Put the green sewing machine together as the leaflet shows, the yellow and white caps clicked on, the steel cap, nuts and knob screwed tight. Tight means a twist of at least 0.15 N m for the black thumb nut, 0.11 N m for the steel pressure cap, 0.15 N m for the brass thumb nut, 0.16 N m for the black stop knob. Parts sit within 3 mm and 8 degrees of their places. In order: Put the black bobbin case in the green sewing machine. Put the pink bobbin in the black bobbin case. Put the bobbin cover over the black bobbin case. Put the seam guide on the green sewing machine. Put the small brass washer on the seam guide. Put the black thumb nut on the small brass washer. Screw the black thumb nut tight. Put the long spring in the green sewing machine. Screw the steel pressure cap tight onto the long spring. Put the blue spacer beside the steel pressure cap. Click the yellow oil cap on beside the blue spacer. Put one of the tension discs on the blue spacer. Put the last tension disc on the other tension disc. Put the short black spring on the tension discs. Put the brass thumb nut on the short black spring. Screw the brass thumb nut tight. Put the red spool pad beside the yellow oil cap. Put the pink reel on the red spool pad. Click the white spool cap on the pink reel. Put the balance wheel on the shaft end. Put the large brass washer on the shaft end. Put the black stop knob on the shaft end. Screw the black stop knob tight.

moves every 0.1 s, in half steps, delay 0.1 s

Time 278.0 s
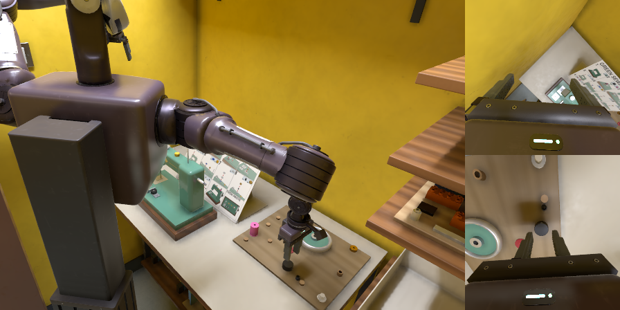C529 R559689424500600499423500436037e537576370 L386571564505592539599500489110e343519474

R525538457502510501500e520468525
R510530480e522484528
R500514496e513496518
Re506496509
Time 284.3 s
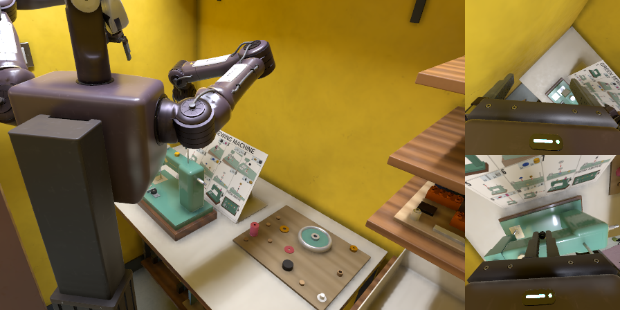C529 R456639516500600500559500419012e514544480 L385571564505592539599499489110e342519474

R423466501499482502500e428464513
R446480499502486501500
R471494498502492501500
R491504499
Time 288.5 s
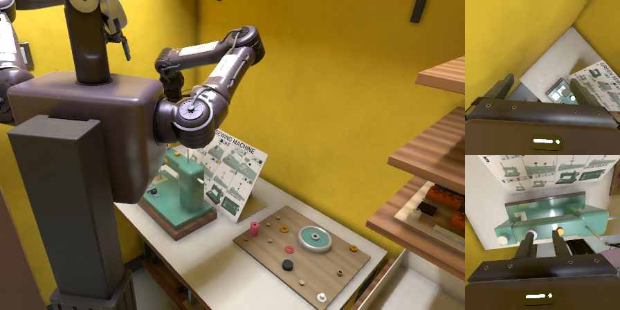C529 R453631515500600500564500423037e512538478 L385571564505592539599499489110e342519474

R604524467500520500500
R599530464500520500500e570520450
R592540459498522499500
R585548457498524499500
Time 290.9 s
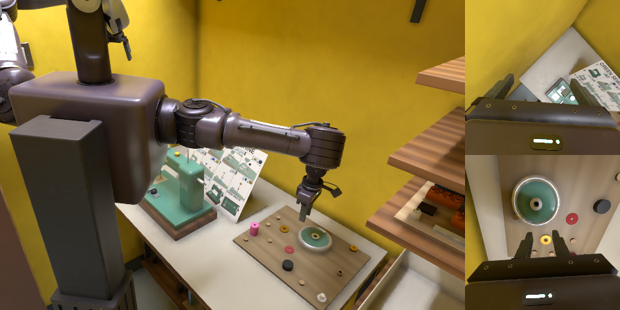C529 R578681464499600500440499420037e554578403 L386571564505592539599500489110e342519474

R600518466499534497500
R600518466501534498500
R600518466501534498500
R600520466498532499500
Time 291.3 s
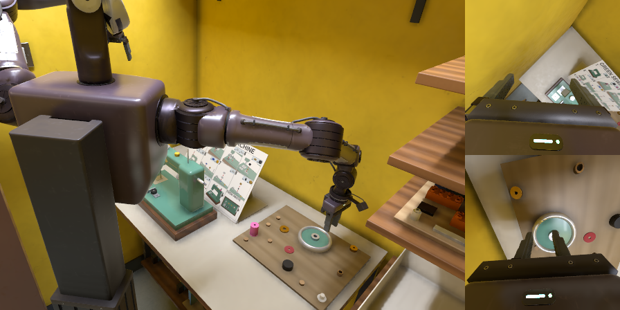C529 R600686457499600500421500439037e555577410 L386571564505592539599500489110e342519474

R593528469499530497500
R580536475501526498500
R548536484501516498500
R518530490
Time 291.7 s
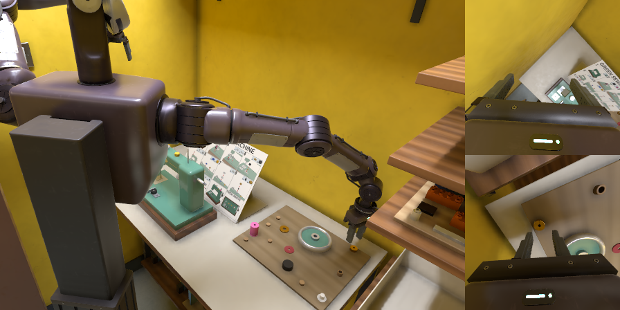C529 R620694452499600500410499457037e554585430 L386571564505592538599500489110e342519474

R503516495501502498500
hold
hold
hold
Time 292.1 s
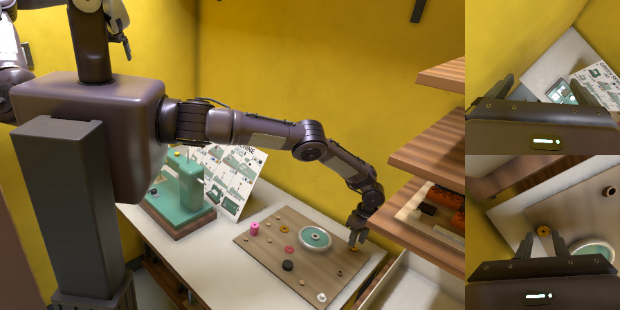C529 R621697451500600501409500458037e554588432 L385571564505592539599500489110e342519474

hold
hold
R495496497
R493496496
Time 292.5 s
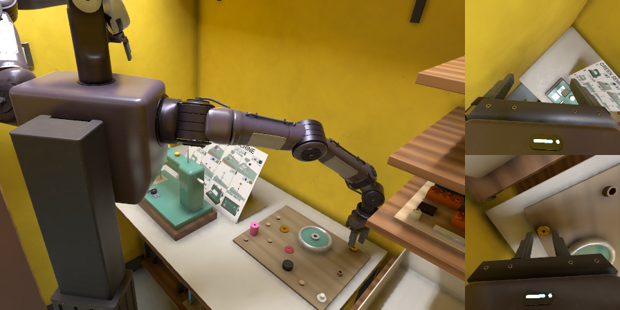C529 R621697451500600500409500458037e554588432 L386571564505592538599500489110e342519474

R494496498
R496496500
hold
hold
R497510498
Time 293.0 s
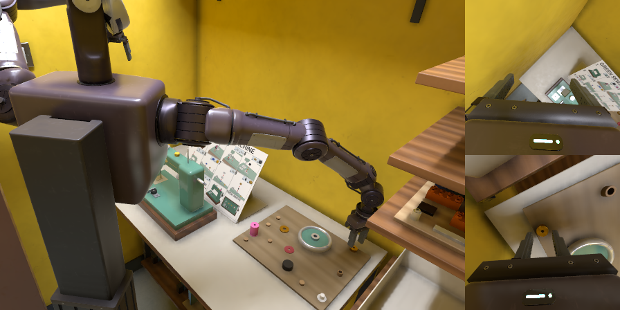C529 R620697451500600500409500458037e554587431 L386571564505592539599500489110e342519474

R496524500
R496528500
R497522498
R497512498
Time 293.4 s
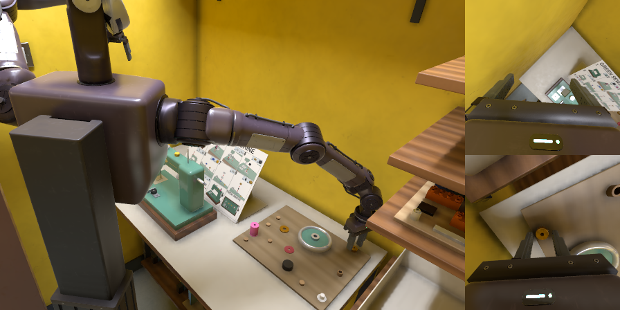C529 R620702452500600500409500458037e553592433 L386571564505592539599500489110e342519474

hold
hold
hold
hold
R497496498500500500463
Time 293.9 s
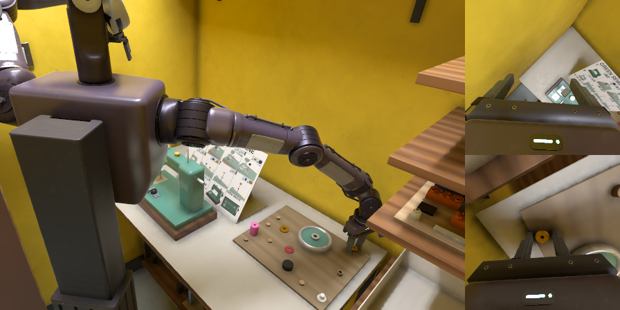C529 R620703451500600500409500458037e552593433 L386571564505592539599500489110e342519474

hold
hold
hold
hold
hold
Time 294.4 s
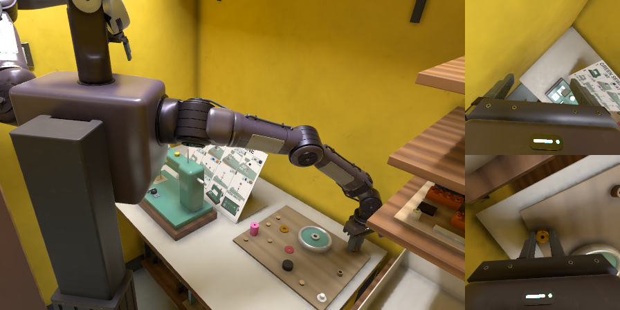C529 R620703451500600500409500458025e552593433 L386571564505592539599500489110e342519474

R497494498
R497482498
R496466500
R487444501498498499500
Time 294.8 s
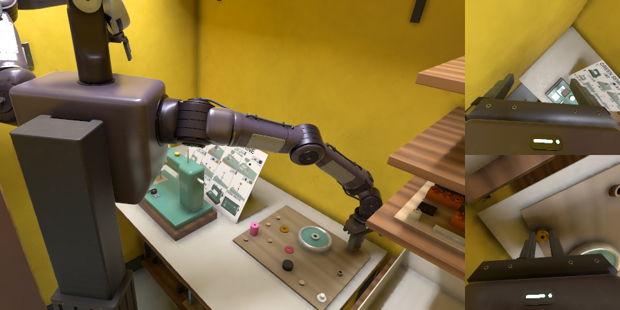C529 R620701452500600500409500458025e553591433 L386571564505592539599500489110e342519474

R471428505500494500500
R440436512500484500500
R415456522499476502500
R402468530499470502500
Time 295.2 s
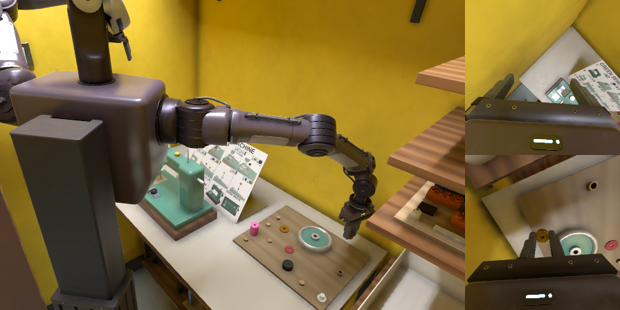C529 R611688454501600500413501450025e556579422 L386571564505592539599500489110e342519474

R400476534500470500500
R400480534500470500500
R399482533501470503500
R398482530501470503500
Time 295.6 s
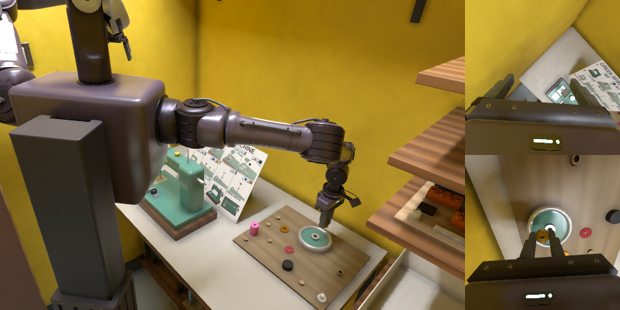C529 R590683462501600500427500432025e555577407 L386571564505592538599500489110e342519474

R400482531500470500500
R400480531500470500500
R400480531502470501500
R400482531501472503500
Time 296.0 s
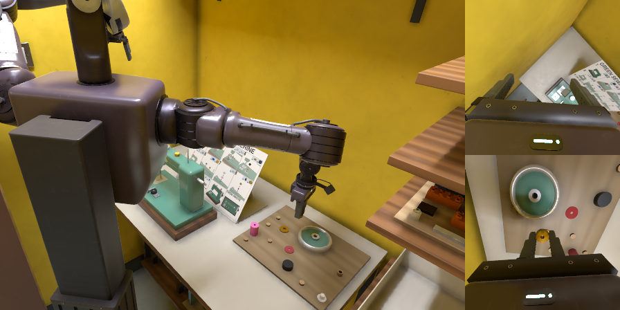C529 R568680469500600500445500417025e554577404 L386571564505592539599500489110e342519474

R400482531499472502500
R400482531500470500500
R400482531500470500500
R401480532500470500500
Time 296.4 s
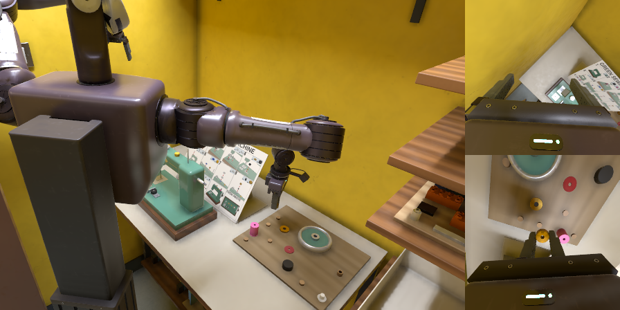C529 R543676477500600500468500405025e555576410 L386571564505592539599500489110e343519474

R401478532500470500500
R402476535499470502500
R404474536499472502500
R407470538500472500500e493494586 Le506502506
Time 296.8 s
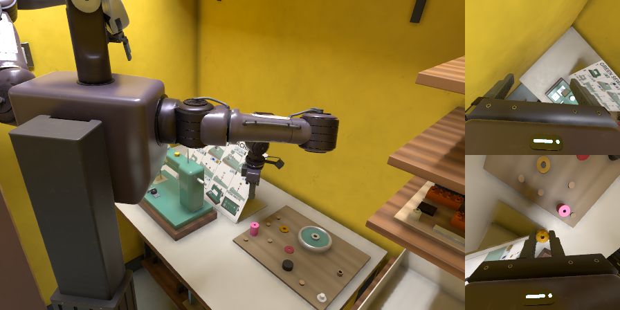C529 R524671484500600500488500401025e556577421 L386571564505592539599500489110e343519474

R408466541502472501500e487490591
R410460545502474501500e480488594
R414458545500476500500e472480596
R419452548500476500500e462460597
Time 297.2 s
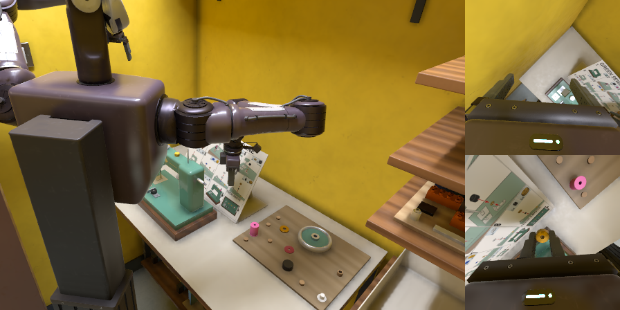C529 R504664493500600500508500400025e553575439 L386571564504592539599500489110e342519474

R424448551500478500500e452442593
R426444553500478500500e443428585
R424444549500478500500e438424574
R421446542502476501500e434428562
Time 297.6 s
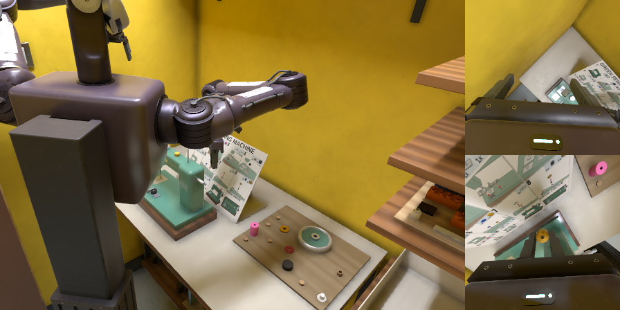C529 R485651506500600500528500404025e540559463 L385571564505592538599500489110e342519474

R417448537502474501500e428438556
R413452532500472500500e428454554
R409456527499472502500e427470551
R404458520499472502500e421464542
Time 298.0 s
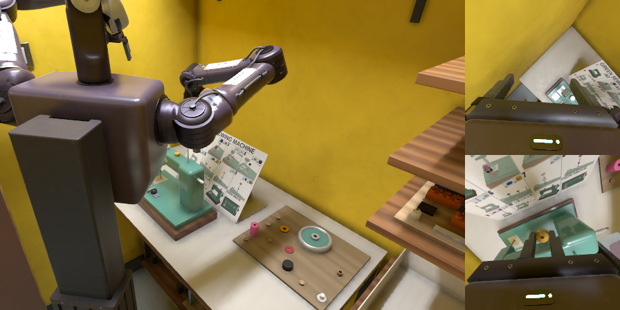C529 R469642513500600500545500411025e528549472 L385571564505592539599500489110e342519474

R405460515502472501500e415456533
R410466511502472501500e418466528
R415472507500474500500
R438484503500480500500
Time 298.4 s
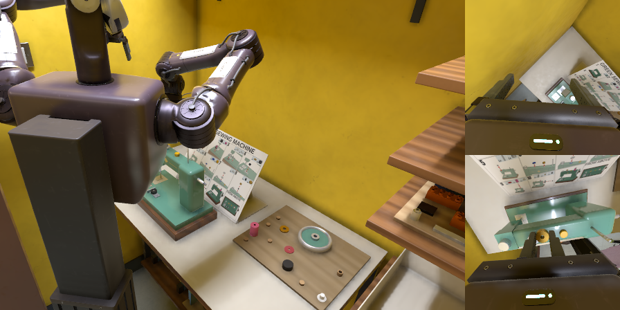C529 R448634517500600499563500422025e511541479 L385571564505592539599499489110e342519474

R466496502502488501500
R488504500
R499508497
R502504497499500502500
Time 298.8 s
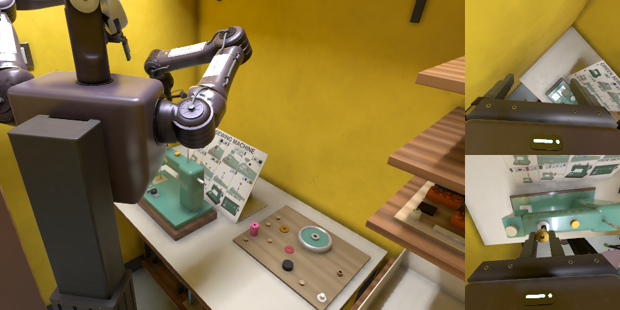C529 R441634518500600500569500427025e503540482 L385571564505592539599499489110e342519474

hold
R501498498
hold
hold
